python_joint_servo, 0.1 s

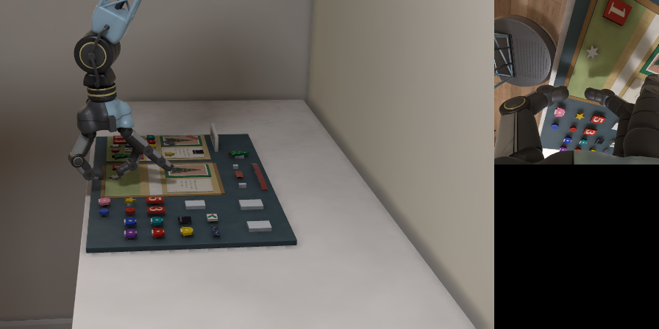R joints -5 78 15 124 29 -30 -28, 424 144 898, 7 1 -100, 99 16 7, 26, tips 0 -25 158, 30 120 161, 0 24 160, -30 122 160. Torso joints 903. Camera 249 -1532 1542, 26 90 -34, 96 -27 3
arm.servo_j([-0.079, 1.368, 0.254, 2.173, 0.506, -0.518, -0.493])
arm.gripper.move(0.026)
arm.move_thumb(0.000, -0.025, 0.158)
arm.move_index(0.030, 0.120, 0.161)
arm.move_middle(0.000, 0.024, 0.160)
arm.move_ring(-0.030, 0.122, 0.160)
torso.move(0.903)

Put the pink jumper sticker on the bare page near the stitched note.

arm.servo_j([0.028, 1.384, 0.258, 2.209, 0.479, -0.560, -0.428])
arm.move_thumb(0.000, -0.026, 0.158)
arm.move_index(0.030, 0.124, 0.157)
arm.move_ring(-0.030, 0.126, 0.156)
